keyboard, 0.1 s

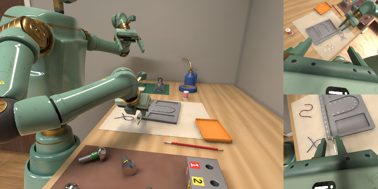R -4 268 639, 21 71 67, 95 1 -31, 29. L -46 48 905, 35 68 -64, -86 -3 -51, 110. Camera 309, 1 29 96, 100 -2 0

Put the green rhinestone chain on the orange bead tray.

R> d1 f2 x3
